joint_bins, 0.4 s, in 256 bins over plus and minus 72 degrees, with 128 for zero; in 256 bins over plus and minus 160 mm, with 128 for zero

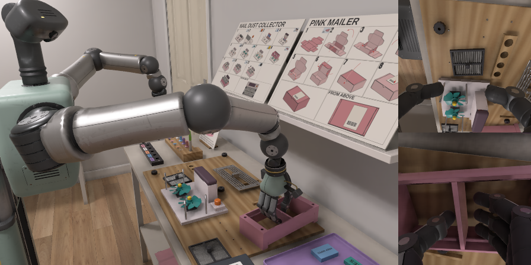R joints 105 32 -124 76 -61 14 -54, 662 -266 65, 13 3 -99, -98 -17 -13, 23, tips 0 -21 145, 23 20 147, 0 19 147, -23 20 146. L joints 124 59 -118 117 -71 23 -31, 471 254 174, 0 -24 -97, 100 -1 0, 47, tips 0 33 129, 23 -102 129, 0 -31 131, -23 -100 131. Torso joints 663. Base. Camera 145 -936 614, 35 88 -32, 92 -39 -4

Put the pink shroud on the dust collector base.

128 124 126 122 121 136 125 28 128 128 128 128 122 128 128 123 128 128 123 128 128 128 128 128 128 128 128 93 128 128 128 128 128 128 128 128 128 128 128 128 128 128 128 128
